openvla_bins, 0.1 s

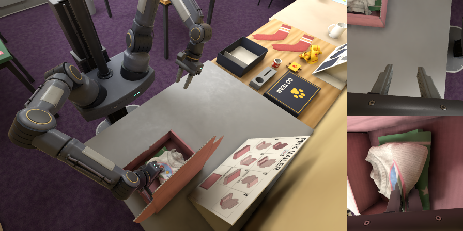R -54 238 777, 44 8 89, -58 78 21, 8. L 38 -148 831, -29 72 63, -69 -61 39, 42. Base. Camera 832, 2 -55 -83

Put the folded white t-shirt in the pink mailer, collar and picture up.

127 129 129 124 125 130 15 128 128 128 128 128 128 97 128 128 128
